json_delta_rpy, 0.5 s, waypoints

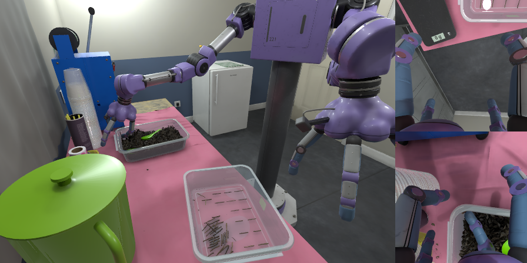R 731 -565 808, 11 -35 -93, -26 89 -37, 49, tips 0 -45 179, 110 0 179, 0 24 179, -110 0 179. L 763 347 984, 5 20 -98, 1 -98 -20, 195, tips 0 110 179, 110 0 179, 0 -110 179, -110 0 179. Camera 1220 286 1276, -71 -53 -46, -59 81 -1

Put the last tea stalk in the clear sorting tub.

{"right": {"position": {"x": 0.0, "y": -2.2, "z": 9.2}, "rotation": {"roll": -2.9, "pitch": -0.8, "yaw": -0.4}, "thumb": {"thumb_x": 0.0, "thumb_y": -0.2, "thumb_z": 0.0}, "index": {"index_x": -0.1, "index_y": 0.0, "index_z": 0.1}, "middle": {"middle_x": 0.1, "middle_y": -0.8, "middle_z": -0.7}, "ring": {"ring_x": 0.8, "ring_y": 0.0, "ring_z": 0.2}}, "left": {"position": {"x": -0.1, "y": 0.1, "z": 0.0}}}
